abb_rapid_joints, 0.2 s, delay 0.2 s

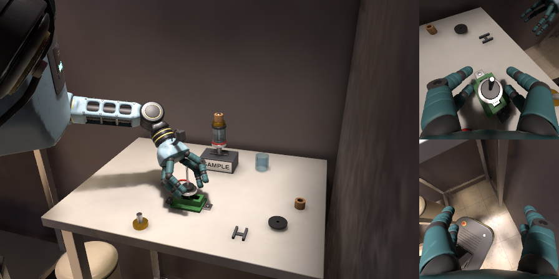R joints -41 14 -2 104 47 -33 45, 280 -192 818, 49 38 -78, 46 -88 -14, 112, tips 19 -66 131, 19 66 131, -19 66 131, -19 -66 131. L joints -18 33 -7 103 77 -59 14, 370 174 922, 24 -71 -67, -95 -32 0, 55, tips 19 36 131, 19 -35 131, -19 -36 131, -19 36 131. Torso joints 889. Base. Camera 139 -546 1401, 34 84 -42, 93 -38 -2
T_ROB_R: MoveAbsJ [-41.0,13.7,-2.4,103.6,46.9,-33.1,44.9], vmax, fine, tool0;
T_ROB_R: g_MoveTo 111.7;
T_ROB_R: Set_thumb [18.6,-65.8,131.2];
T_ROB_R: Set_index [18.6,65.7,131.2];
T_ROB_R: Set_middle [-18.6,65.7,131.2];
T_ROB_R: Set_ring [-18.6,-65.7,131.2];
T_ROB_L: MoveAbsJ [-17.6,33.3,-7.4,102.7,76.5,-59.3,14.2], vmax, fine, tool0;
T_ROB_L: g_MoveTo 55.1;
T_ROB_L: Set_thumb [18.6,36.4,130.7];
T_ROB_L: Set_index [18.6,-34.9,130.9];
T_ROB_L: Set_middle [-18.6,-36.4,130.9];
T_ROB_L: Set_ring [-18.6,36.2,131.1];
Set_torso [889.0];
Set_base [0.0,0.0,0.0];

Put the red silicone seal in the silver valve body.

T_ROB_L: MoveAbsJ [-17.4,33.2,-7.6,102.8,76.3,-59.3,14.4], vmax, fine, tool0;
T_ROB_L: g_MoveTo 59.3;
T_ROB_L: Set_thumb [18.6,36.9,130.9];
T_ROB_L: Set_index [18.6,-37.9,130.9];
T_ROB_L: Set_middle [-18.6,-38.1,130.7];
T_ROB_L: Set_ring [-18.6,37.2,131.2];
Set_base [0.0,-0.1,0.0];
